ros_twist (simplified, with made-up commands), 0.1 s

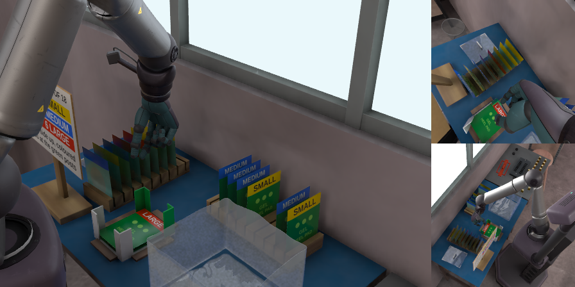R 381 211 161, -51 -20 -84, 66 54 -53, 14, tips 15 26 124, 15 67 125, 6 44 74, -10 40 66, -22 39 59. Base. Camera 51 -711 707, 43 77 -48, 87 -49 1

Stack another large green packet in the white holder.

twist: {linear: {x: 0.006, y: 0.026, z: -0.008}, angular: {x: 0.24, y: 0.06, z: 0.67}}
gripper: {position: 0.014}
thumb: {thumb_x: 0.000, thumb_y: 0.000, thumb_z: 0.000}
index: {index_x: 0.000, index_y: 0.000, index_z: 0.000}
middle: {middle_x: 0.000, middle_y: 0.000, middle_z: 0.000}
ring: {ring_x: 0.000, ring_y: 0.000, ring_z: 0.000}
little: {little_x: 0.000, little_y: 0.000, little_z: 0.000}
cmd_vel: {linear: {x: 0.000, y: 0.000}, angular: {z: 0.00}}
